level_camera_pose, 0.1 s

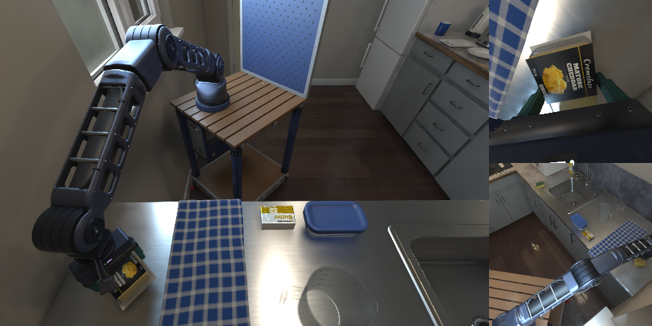R -305 585 182, 0 100 0, -64 0 -77, 92. Camera 619, 0 72 69, 100 0 0
R424646296500600500436500423092

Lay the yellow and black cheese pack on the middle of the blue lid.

R434635298500600500440500420087
